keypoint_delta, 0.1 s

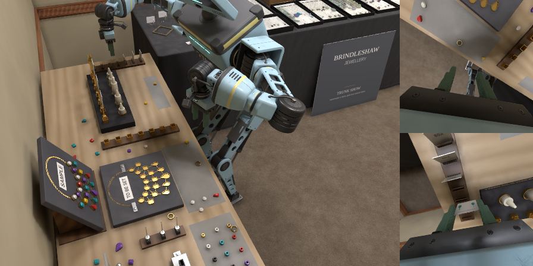R -442 920 1598, 0 100 -1, 35 -1 -94, 49. L 17 850 979, 0 100 1, -66 0 75, 48. Base. Camera 1033, 1 68 73, 100 -2 0

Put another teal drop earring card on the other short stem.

R477468462505499494498500512 L500501500500500500500500500 B500500500
